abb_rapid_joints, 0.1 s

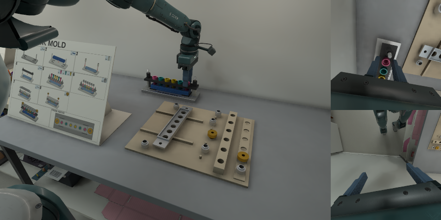R joints -39 137 81 112 -46 101 -110, 317 -153 492, 0 0 -100, 0 100 0, 110. L joints 44 85 -79 49 -68 62 -62, 273 729 73, 0 0 -100, -34 -94 0, 34. Torso joints 491. Base. Camera 246 -42 425, -7 84 -54, 100 8 0
T_ROB_R: MoveAbsJ [-39.3,137.4,81.4,111.6,-45.7,100.5,-109.6], vmax, fine, tool0;
T_ROB_R: g_MoveTo 110.0;
T_ROB_L: MoveAbsJ [44.4,84.9,-79.4,48.9,-68.2,61.9,-61.6], vmax, fine, tool0;
T_ROB_L: g_MoveTo 34.2;
Set_torso [491.3];
Set_base [0.0,0.0,0.0];

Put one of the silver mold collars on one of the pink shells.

T_ROB_L: MoveAbsJ [44.5,85.0,-79.3,49.0,-68.3,61.9,-61.2], vmax, fine, tool0;
T_ROB_L: g_MoveTo 35.8;
Set_base [-0.1,-0.2,0.0];
